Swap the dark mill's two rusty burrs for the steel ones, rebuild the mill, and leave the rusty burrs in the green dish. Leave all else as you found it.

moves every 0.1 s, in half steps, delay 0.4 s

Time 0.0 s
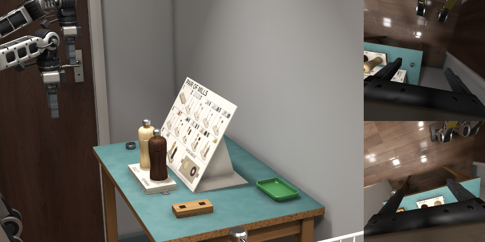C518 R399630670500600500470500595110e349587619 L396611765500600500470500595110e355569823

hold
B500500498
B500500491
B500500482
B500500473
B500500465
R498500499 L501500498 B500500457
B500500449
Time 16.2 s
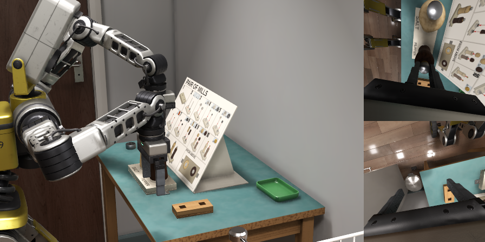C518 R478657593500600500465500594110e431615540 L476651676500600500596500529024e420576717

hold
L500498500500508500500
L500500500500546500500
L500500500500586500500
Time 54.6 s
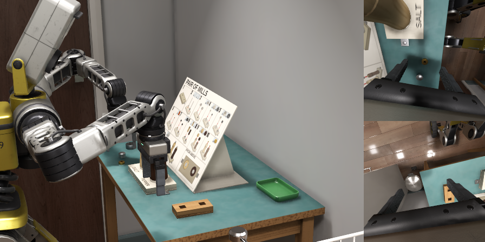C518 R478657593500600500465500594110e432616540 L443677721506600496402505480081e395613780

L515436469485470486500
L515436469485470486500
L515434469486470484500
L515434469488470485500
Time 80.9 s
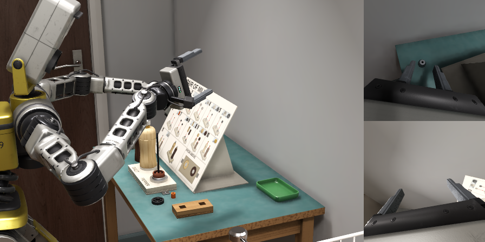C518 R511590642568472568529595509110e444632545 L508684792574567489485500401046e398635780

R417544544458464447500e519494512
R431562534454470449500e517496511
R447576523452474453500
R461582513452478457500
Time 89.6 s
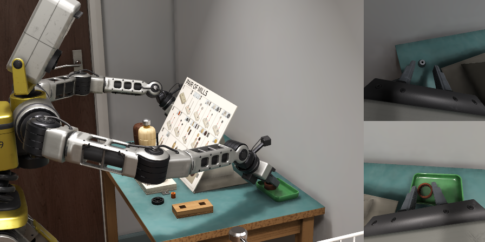C518 R565690665556567549566499425037e477644595 L508684792574567489485500401046e398635780

R500500500502500501510
R500500500502500501508
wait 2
R497496498
R484482488
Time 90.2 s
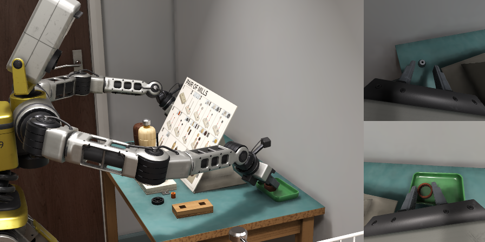C518 R565690665556567549566500425046e477644595 L508684792574567489485500401046e398635780

R472464473498498499497
R455446459500492500500
R442436453499486502500e478464417
R434432451499478502500
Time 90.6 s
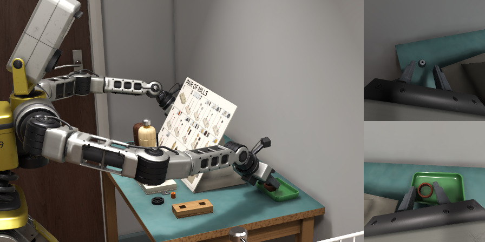C518 R563689664556567549566500425045e476643593 L508684792574567489485500401046e398635780

R429434455500472500500
R418446469502468501500
R404462486501466503500
R397482505499466502500
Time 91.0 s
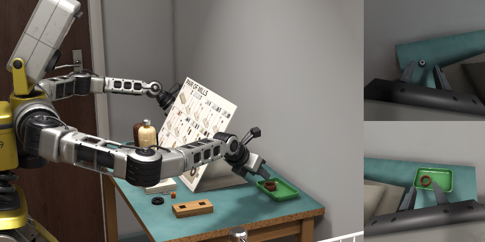C518 R552676654551567554573499432042e471637575 L508684792574567489485500401046e398635780

R393498519500466500500
R391508530500466500500
R390512534500468500500
R392516535501470503500
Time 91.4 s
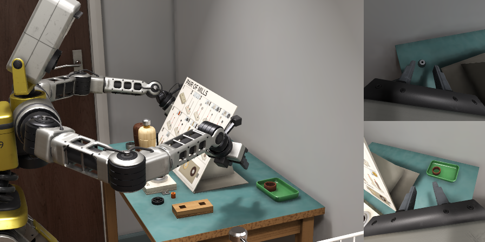C518 R532667651537567564587500450042e463634562 L508684792574567489485500401046e398635780

R395516534501470503500
R392516535500470500500
R393516533500470500500e496500495
R397518534499470502500e506498506
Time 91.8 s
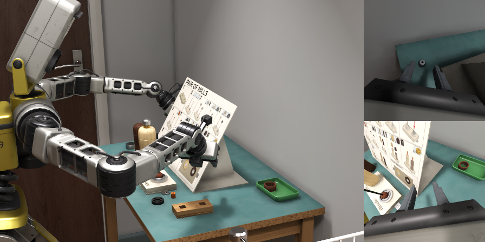C518 R509669657521567571596499472042e459635557 L508684792574567489485500401046e398635780

R409520539500472500500
R436532547502482501500
R466542549501492503500
R487540546
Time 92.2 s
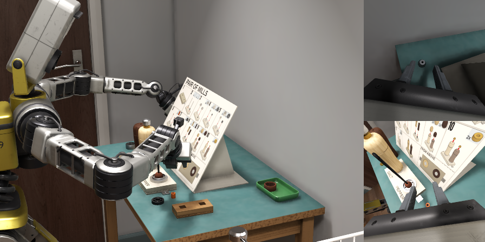C518 R486673665505567574600499494042e458635556 L508684792574567489485500401046e398635780

R495532537
R498520522
hold
hold
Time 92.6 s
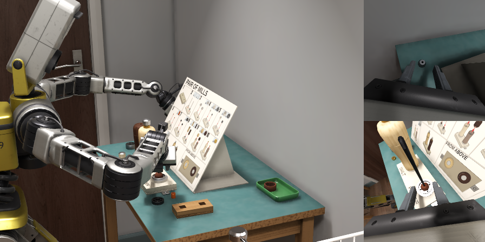C518 R476680675498567574600500502042e464640564 L508684792574567489485500401046e398635780

hold
hold
R502500501500500500467
hold
hold
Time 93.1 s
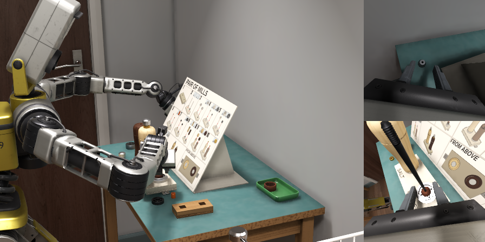C518 R476683678498567574600500502042e465641566 L508684792574567489485500401046e398635780

hold
R500496500
R501482498
R501462498
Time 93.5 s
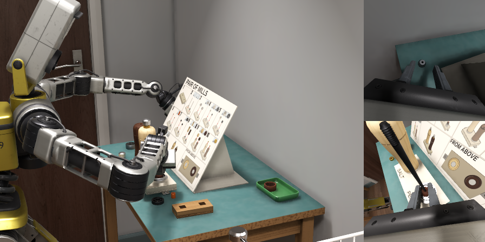C518 R476683678498567574600500502018e465641566 L508684792574567489485500401046e398635780

R500440500
R500422500
R500414500
R500414500
R500414500
